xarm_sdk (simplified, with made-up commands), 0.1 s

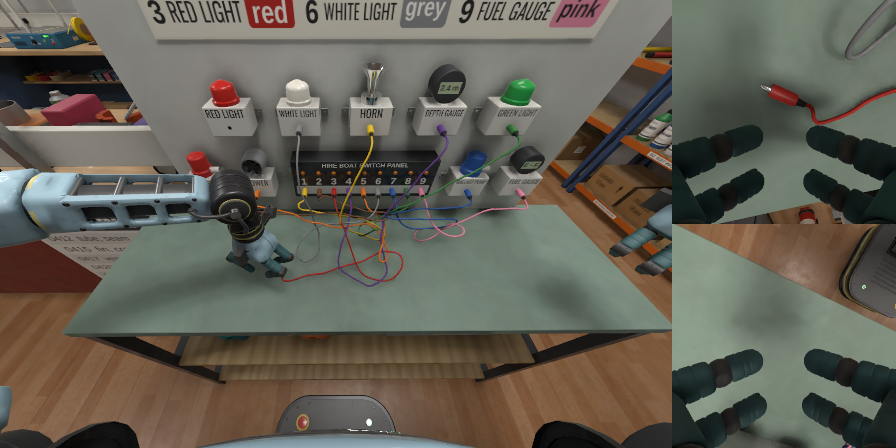R 344 -511 166, -1 0 -100, -43 90 1, 26, tips 19 -21 109, 19 21 109, -19 21 109, -19 -20 109. L 403 162 44, 0 0 -100, -30 -95 0, 27, tips 19 22 109, 19 -21 109, -19 -22 109, -19 22 109. Base. Head 0 48. Camera 131 -1 502, 67 0 -74, 0 -100 0
right.set_servo_cartesian([344.2, -511.3, 165.7, 179.6, -0.5, -154.8])
right.set_gripper_position(195)
right.move_thumb(18.6, -21.1, 109.4)
right.move_index(18.6, 20.8, 109.2)
right.move_middle(-18.6, 20.8, 108.9)
right.move_ring(-18.6, -20.5, 109.0)
left.set_servo_cartesian([402.5, 162.4, 44.1, 180.0, -0.1, -17.4])
left.set_gripper_position(205)
left.move_thumb(18.6, 21.8, 109.0)
left.move_index(18.6, -21.3, 109.4)
left.move_middle(-18.6, -21.9, 108.9)
left.move_ring(-18.6, 22.1, 109.0)
base.move(0.0, 0.0, 0.0)
head.move(-0.1, 48.0)

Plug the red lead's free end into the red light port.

right.set_servo_cartesian([344.2, -511.0, 165.8, 179.6, -0.4, -154.8])
right.set_gripper_position(194)
right.move_thumb(18.6, -21.1, 109.0)
right.move_index(18.6, 20.6, 109.1)
right.move_middle(-18.6, 21.2, 109.4)
right.move_ring(-18.6, -20.3, 108.9)
left.set_servo_cartesian([404.4, 148.2, 41.1, 180.0, 0.0, -52.2])
left.set_gripper_position(203)
left.move_thumb(18.6, 21.2, 109.5)
left.move_index(18.6, -21.3, 109.3)
left.move_middle(-18.6, -22.7, 109.0)
left.move_ring(-18.6, 22.8, 108.9)
